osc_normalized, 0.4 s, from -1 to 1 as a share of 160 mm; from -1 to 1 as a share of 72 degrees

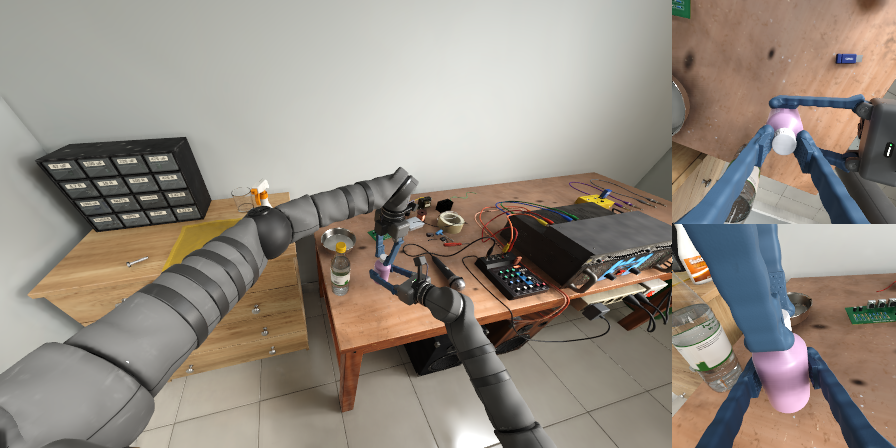R 623 -43 86, 65 67 -36, 72 -70 0, 46. L 620 -47 158, 0 0 -100, -78 -62 0, 25. Camera 105 15 679, 77 14 -62, 18 -98 0

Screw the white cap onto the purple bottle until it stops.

[0.000, 0.000, 0.000, 0.000, 0.000, 0.000, 0.35, -0.002, -0.001, -0.011, 0.000, 0.003, -0.559, 1.00]
